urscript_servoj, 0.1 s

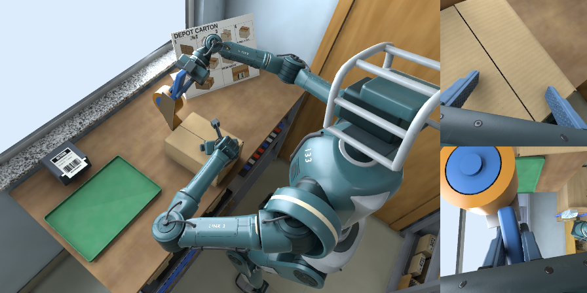R joints 81 17 -65 57 -62 66 110, 611 30 296, 6 87 -50, -98 -5 -20, 22. L joints 69 36 -86 123 -134 66 48, 429 12 123, 43 -41 -80, -68 -73 0, 105. Torso joints 379. Base. Camera 99 557 1038, 28 -49 -82, -79 -60 9
servoj([1.4117, 0.2998, -1.1263, 0.9923, -1.0897, 1.1444, 1.9281]) # right
rq_move(203) # right
servoj([1.2117, 0.6316, -1.4929, 2.1426, -2.3435, 1.1462, 0.8314]) # left
rq_move(13) # left
set_torso([0.379])
set_base([0.000, 0.000, 0.0000])

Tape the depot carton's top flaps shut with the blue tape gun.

servoj([1.4327, 0.3146, -1.1263, 1.0284, -1.0888, 1.1462, 1.9681]) # right
rq_move(254) # right
servoj([1.2091, 0.6304, -1.4971, 2.1371, -2.3418, 1.1522, 0.8341]) # left
rq_move(11) # left
